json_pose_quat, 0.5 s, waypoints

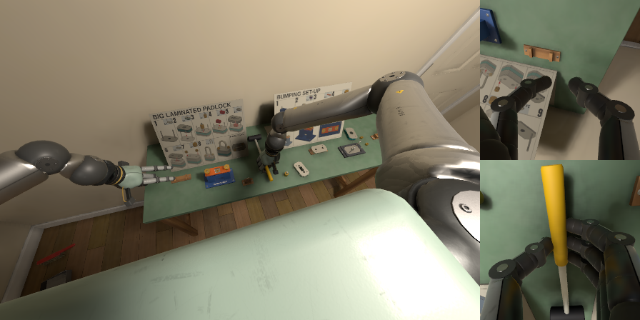R 464 -262 881, 5 0 -100, 4 100 0, 12, tips 0 -16 145, 23 14 146, 0 14 147, -23 14 147. L 466 254 1017, 24 -20 -95, 2 98 -20, 19, tips 0 19 145, 23 -102 129, 0 -17 146, -23 -102 129. Base. Head -16 58. Camera 121 -18 1602, 50 -15 -85, -28 -96 0
{"right": {"position": [0.464, -0.262, 0.881], "rotation": [0.023, 0.022, 0.999, 0.000], "gripper": 0.012, "thumb": [0.000, -0.016, 0.145], "index": [0.023, 0.014, 0.146], "middle": [0.000, 0.014, 0.147], "ring": [-0.023, 0.014, 0.147]}, "left": {"position": [0.466, 0.254, 1.017], "rotation": [0.119, -0.003, 0.988, -0.099], "gripper": 0.019, "thumb": [0.000, 0.019, 0.145], "index": [0.023, -0.102, 0.129], "middle": [0.000, -0.017, 0.146], "ring": [-0.023, -0.102, 0.129]}, "base": [0.000, 0.000, 0.000], "head": [-0.286, 1.021]}

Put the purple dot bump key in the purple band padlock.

{"right": {"position": [0.447, -0.267, 0.932], "rotation": [0.008, 0.033, 0.992, 0.120], "gripper": 0.001, "thumb": [0.000, 0.007, 0.134], "index": [0.023, 0.004, 0.142], "middle": [0.000, 0.000, 0.142], "ring": [-0.023, 0.000, 0.141]}, "left": {"position": [0.449, 0.133, 1.005], "rotation": [0.054, -0.231, 0.963, -0.130], "gripper": 0.020, "thumb": [0.000, 0.020, 0.145], "middle": [0.000, -0.018, 0.147]}, "head": [-0.284, 1.019]}
